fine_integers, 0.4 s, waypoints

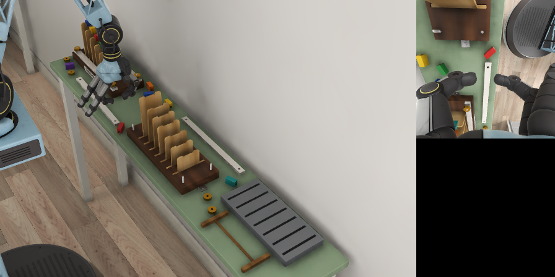R 506 145 117, 0 -1 -100, -100 -3 0, 32, tips 0 -29 158, 30 123 158, 0 26 160, -30 125 157. Base. Camera -60 -1420 1284, 40 66 -63, 86 -51 0
50590,14461,11678,22556,-21836,98,3181,0,-2916,15822,3034,12333,15830,0,2595,16006,-3034,12506,15661,0,0,0

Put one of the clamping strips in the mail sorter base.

49472,19826,4580,22621,-21853,94,3180,0,-2879,15830,3034,12504,15748,0,2625,16019,-3034,12465,15700,-6,1,1
